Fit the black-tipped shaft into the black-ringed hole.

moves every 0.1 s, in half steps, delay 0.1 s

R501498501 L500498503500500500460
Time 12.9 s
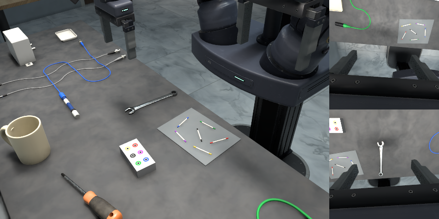C538 R466592430500600500441500581110e494514501 L540565367500600500441500581110e602504414

L494508509501494499460
L482524518506484497460
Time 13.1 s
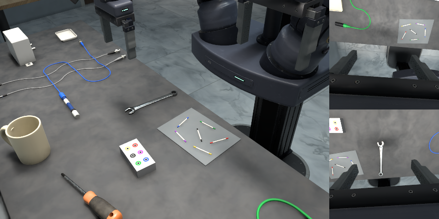C538 R466592430500600500441500581110e494514501 L540565367500600500441500581109e602504414

R500500503 L472542526510474496460
L468552527513468496460
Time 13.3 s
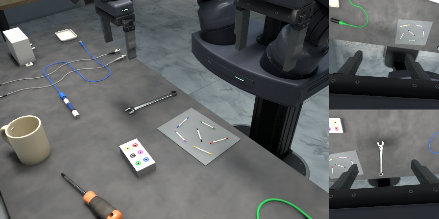C538 R466592430500600500441500581110e494514501 L536570370502600504432498574073e599505412

L468556527514468494460
L468560527514468494460
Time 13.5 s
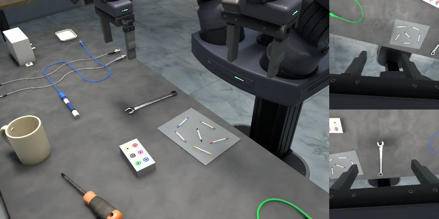C538 R466592430500600500441500581110e494514501 L533575372503600508426496567064e597505411

L469562526514466494460
L470562524513466496472
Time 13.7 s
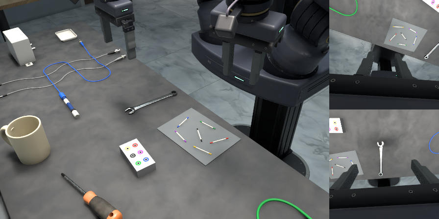C538 R466592430500600500441500581110e494514501 L530582374504599514418495557035e593506408

L475562523513466496500
L475564523514466494500
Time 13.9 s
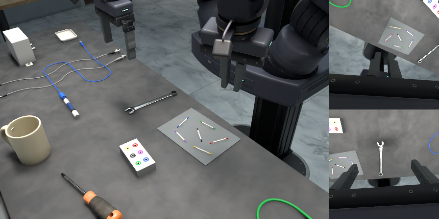C538 R466592430500600500441500581110e494514501 L526589377504598520411494545014e589508406

L475562520513466496500
L476564518513466496500
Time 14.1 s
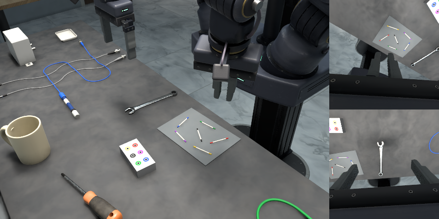C538 R466592430500600500441500581110e494514501 L523596379503597526406494533014e584510404

L477566517513466496500
L479566516513466496500
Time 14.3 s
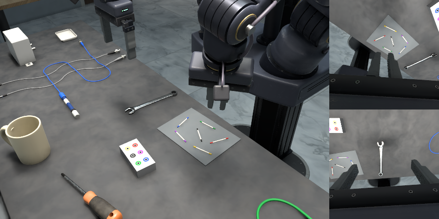C538 R466592430500600500441500581110e494514501 L521604381501595531402495520014e580512401

L482564516513468496500
L483558514513470496500
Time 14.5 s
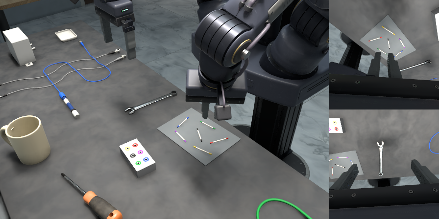C538 R466592430500600500441500581110e494514501 L518613383498593537400497504014e574516397

L486552511511474497500
L490542507508478497500
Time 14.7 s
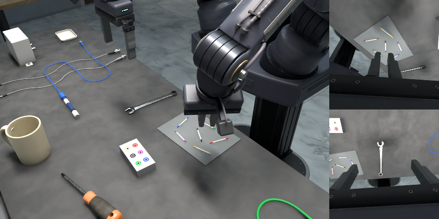C538 R466592430500600500441500581110e494514501 L516618384497592540400498496014e573517396

L494532506506484497500
L496522504504490499500
